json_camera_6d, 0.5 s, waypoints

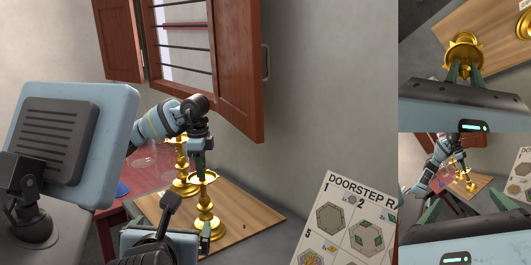R -47 165 616, 11 -7 99, 99 6 -11, 110. L 7 121 1094, 9 94 34, 21 -35 91, 25. Base. Camera 718, -9 -94 -34
{"right": {"position": [-0.047, 0.165, 0.616], "rotation": [0.049, -0.996, -0.079, 0.993, 0.057, -0.106], "gripper": 0.110}, "left": {"position": [0.007, 0.121, 1.094], "rotation": [-0.973, 0.010, 0.232, 0.214, -0.348, 0.913], "gripper": 0.025}, "base": [0.000, 0.000, 0.000]}

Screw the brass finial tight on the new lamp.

{"right": {"position": [-0.047, 0.165, 0.616], "rotation": [0.049, -0.996, -0.079, 0.993, 0.057, -0.106], "gripper": 0.110}, "left": {"position": [0.007, 0.123, 1.094], "rotation": [-0.991, 0.051, 0.127, 0.101, -0.351, 0.931], "gripper": 0.039}, "base": [0.000, 0.000, 0.000]}
